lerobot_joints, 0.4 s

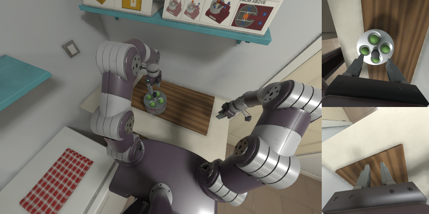R joints 16 21 30 92 21 36 -103, 455 -253 134, 8 19 -98, -94 34 -1, 30. L joints 2 12 22 92 0 55 -111, 453 207 246, 0 1 -100, 95 -32 0, 65. Torso joints 788. Base. Head 18 57. Camera 9 21 770, 51 16 -84, 30 -95 0
{"right_j1.pos": 16.0, "right_j2.pos": 21.1, "right_j3.pos": 30.3, "right_j4.pos": 92.5, "right_j5.pos": 20.6, "right_j6.pos": 36.5, "right_j7.pos": -102.8, "right_grip.pos": 32, "left_j1.pos": 2.5, "left_j2.pos": 12.2, "left_j3.pos": 21.6, "left_j4.pos": 91.5, "left_j5.pos": -0.4, "left_j6.pos": 54.7, "left_j7.pos": -110.9, "left_grip.pos": 69, "t1.pos": 787.7, "forward.pos": 0.0, "left.pos": 0.0, "turn_left.pos": 0.0, "pan.pos": 17.6, "tilt.pos": 57.3}

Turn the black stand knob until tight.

{"right_j1.pos": 16.0, "right_j2.pos": 21.1, "right_j3.pos": 30.3, "right_j4.pos": 92.5, "right_j5.pos": 20.6, "right_j6.pos": 36.4, "right_j7.pos": -102.9, "right_grip.pos": 32, "left_j1.pos": 2.4, "left_j2.pos": 12.8, "left_j3.pos": 19.4, "left_j4.pos": 91.9, "left_j5.pos": -0.4, "left_j6.pos": 56.1, "left_j7.pos": -110.8, "left_grip.pos": 69, "t1.pos": 787.8, "forward.pos": 0.1, "left.pos": 0.0, "turn_left.pos": 0.0, "pan.pos": 17.6, "tilt.pos": 57.3}
